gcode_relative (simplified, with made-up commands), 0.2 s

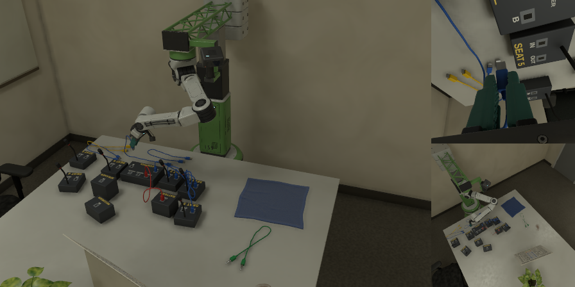R 599 -203 169, -5 -50 -86, 100 -9 0, 14. Base. Camera 2242 921 1314, -80 -31 -51, -35 94 -3

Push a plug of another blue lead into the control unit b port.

G91 G1 X29.4 Y4.6 Z-32.1 A-4.7 B0.3 C2.7 S0.0
